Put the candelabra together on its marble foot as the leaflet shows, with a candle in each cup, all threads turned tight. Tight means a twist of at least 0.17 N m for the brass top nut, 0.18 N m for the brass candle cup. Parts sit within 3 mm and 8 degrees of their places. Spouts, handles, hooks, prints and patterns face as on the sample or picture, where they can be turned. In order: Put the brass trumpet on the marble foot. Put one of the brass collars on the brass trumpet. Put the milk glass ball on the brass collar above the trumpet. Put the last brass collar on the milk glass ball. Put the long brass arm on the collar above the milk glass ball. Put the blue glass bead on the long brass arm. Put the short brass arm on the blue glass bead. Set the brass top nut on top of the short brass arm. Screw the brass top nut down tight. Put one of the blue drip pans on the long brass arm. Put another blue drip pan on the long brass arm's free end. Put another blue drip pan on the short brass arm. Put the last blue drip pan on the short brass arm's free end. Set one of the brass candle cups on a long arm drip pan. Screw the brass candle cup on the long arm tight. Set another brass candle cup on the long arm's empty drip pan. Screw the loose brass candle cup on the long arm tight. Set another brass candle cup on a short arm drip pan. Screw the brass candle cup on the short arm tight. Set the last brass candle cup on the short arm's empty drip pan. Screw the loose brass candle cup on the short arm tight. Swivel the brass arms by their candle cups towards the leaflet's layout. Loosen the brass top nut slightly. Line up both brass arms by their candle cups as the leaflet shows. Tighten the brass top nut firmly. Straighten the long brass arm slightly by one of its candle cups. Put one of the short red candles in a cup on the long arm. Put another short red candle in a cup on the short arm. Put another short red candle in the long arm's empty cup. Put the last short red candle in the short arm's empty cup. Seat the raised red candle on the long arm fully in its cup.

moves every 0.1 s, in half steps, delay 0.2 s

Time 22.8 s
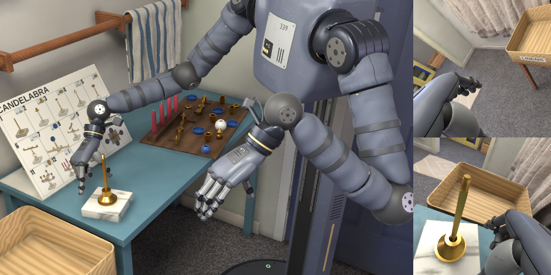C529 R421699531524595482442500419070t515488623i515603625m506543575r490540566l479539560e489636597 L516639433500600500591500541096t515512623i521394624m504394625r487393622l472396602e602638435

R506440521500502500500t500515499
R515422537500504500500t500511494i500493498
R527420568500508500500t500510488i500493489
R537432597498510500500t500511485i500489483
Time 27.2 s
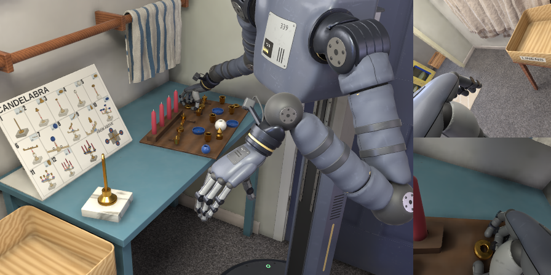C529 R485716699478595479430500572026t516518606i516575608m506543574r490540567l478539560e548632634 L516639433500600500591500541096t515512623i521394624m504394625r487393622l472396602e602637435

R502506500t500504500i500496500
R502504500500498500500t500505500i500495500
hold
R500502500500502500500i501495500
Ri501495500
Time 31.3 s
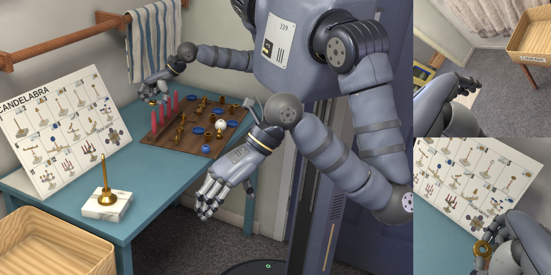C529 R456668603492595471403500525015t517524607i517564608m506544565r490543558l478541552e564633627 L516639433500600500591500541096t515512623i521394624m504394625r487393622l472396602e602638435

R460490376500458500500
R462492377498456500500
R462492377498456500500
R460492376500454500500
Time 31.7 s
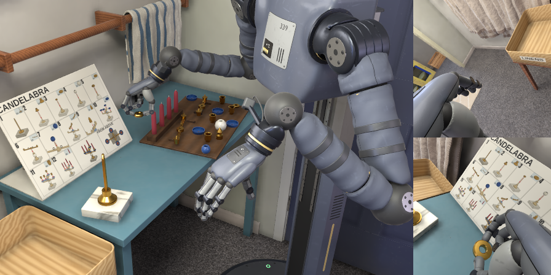C529 R448666576502595470400500494015t517525607i517564608m506544565r490543558l478541552e545637628 L516639433500600500591500541096t515512623i521394624m504394625r487393622l472396602e602638435

R460492374498454500500
R460492376498454500500e392506441
R462490377498452502500e397502430
R467490389498456502500t498502499i501495498e409496429
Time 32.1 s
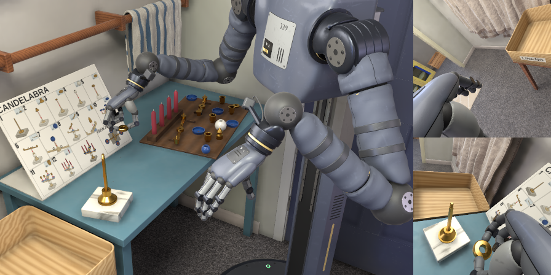C529 R440665549513595473408501460015t517525607i517564608m506544565r490543558l478541552e519640622 L516639433500600500591500541096t515512623i521394624m504394625r487393622l472396602e602638435

R471492407498464500500
R479494432498474500500
R487496459498484500500
R495498482498492500500t500501498i501496498
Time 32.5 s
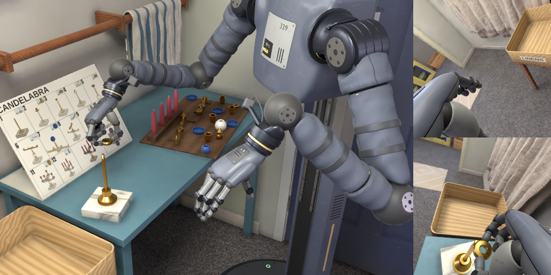C529 R434663528520595477423501436015t516525607i518564608m506544565r490543558l478541552e499639607 L516639433500600500591500541096t515512623i521394624m504394625r487393622l472396602e602638435

R498498494t500500499i500497499m500500501r500499501l501499501
Rm500500502
Rr500499502l501499502
R500502500i501497498m500500502
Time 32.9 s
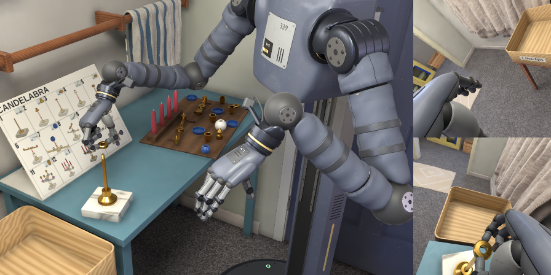C529 R432663522522595478428500430015t516524606i518564608m506544565r490542558l478541553e495638602 L516639433500600500591500541096t515512623i521394624m504394625r487393622l472396602e602638435

R498512500
R496522500
R498526500
R498528500
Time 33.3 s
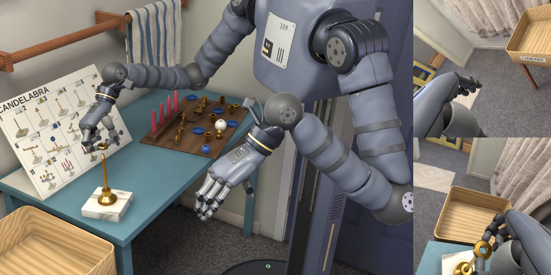C529 R432664522521595478428500430015t516524607i518564608m506544567r490541560l479540554e495638602 L516639433500600500591500541096t515512623i521394624m504394625r487393622l472396602e602638435

R500528500
R500530500
R500542502
R500554502
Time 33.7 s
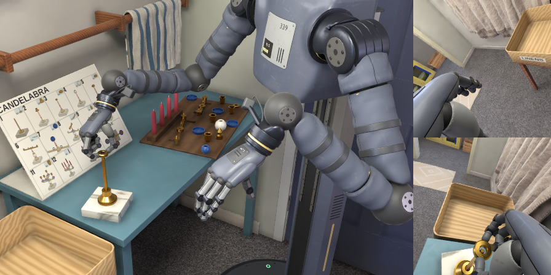C529 R431671522522595478428500430015t516524607i518564608m506544568r490541560l479540555e496639601 L516639433500600500591500541096t515512623i521394624m504394625r487393622l472396602e602638435

R500562500
R502564498
R502564500
R500562502
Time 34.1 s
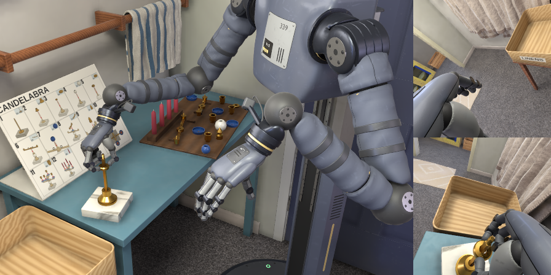C529 R431683522522595478428500430015t516524607i518564608m506544568r490541560l479540555e499641600 L516639433500600500591500541096t515512623i521394624m504394625r487393622l472396602e602638435

R500556500
R500548500
R500534500t501501499i500498500
R500520500
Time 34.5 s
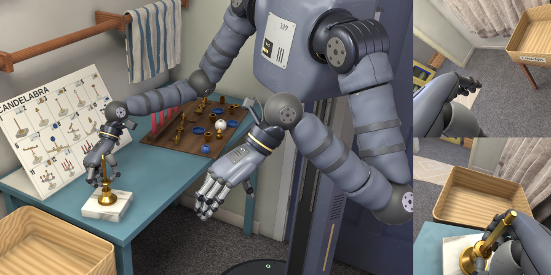C529 R431696522522595478428500430015t516524607i518564608m506544568r490541560l479540555e501643598 L516639433500600500591500541096t515512623i521394624m504394625r487393622l472396602e602638435

R500508500
hold
hold
Ri500499500
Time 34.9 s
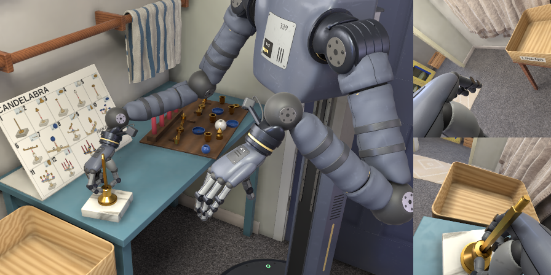C529 R431700522521595478428500430015t517524606i518564608m506544568r490541560l479540555e501643596 L516639433500600500591500541096t515512623i521394624m504394625r487393622l472396602e602638435

Rt499500500i500499500
Rt500498500i500502500
Rt500497500i500503500
R500500500t500496500i500504499
Rt499494501i499510500m500500502r500500502l500500501
Rt500497500i499508499m500500504l500500502
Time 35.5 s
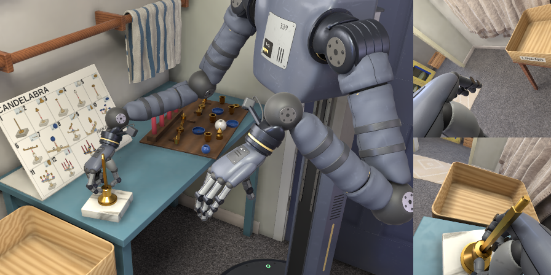C529 R431700522521595478428500430018t516522606i518566608m506544568r490541560l479540555e501643596 L516639433500600500591500541096t515512623i521394624m504394625r487393622l472396602e602638435

Rm500500505r499500503l500500503
Rm500500504l500500502
Rt500501500r500500502l500500502
Rr500500502
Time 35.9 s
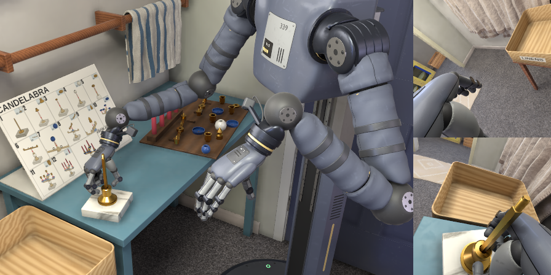C529 R431700522521595478428500430027t516517607i517575608m506544570r490541562l479540556e501643596 L516639433500600500591500541096t515512623i521394624m504394625r487393622l472396602e602638435

R500498500m500500501
R496498504r500499501l500499501
R489496513r500499501
R478496524
R467496536
